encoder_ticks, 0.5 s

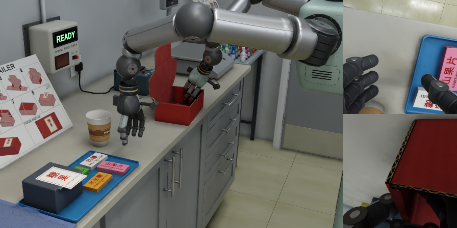R joints 103 20 -127 103 -67 -29 75, 615 -188 958, 52 -27 -81, -4 94 -33, 10, tips 0 2 139, 23 31 151, 0 30 153, -23 -21 97. L joints 108 42 -128 82 -67 16 46, 592 358 978, -1 2 -100, -12 99 2, 55, tips 0 37 145, 23 -36 146, 0 -36 147, -23 -36 147. Torso joints 808. Base. Camera -88 1514 1598, 39 -84 -37, -90 -43 2
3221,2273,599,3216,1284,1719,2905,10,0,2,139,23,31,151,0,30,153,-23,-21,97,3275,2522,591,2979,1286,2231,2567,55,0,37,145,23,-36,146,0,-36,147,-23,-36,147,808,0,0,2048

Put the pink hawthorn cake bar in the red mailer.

3219,2259,599,3211,1272,1719,2915,0,0,14,129,23,22,150,0,20,152,-23,-22,97,3273,2527,589,2976,1289,2233,2560,55,0,37,144,23,-36,147,0,-36,147,-23,-36,146,808,-1,31,2047
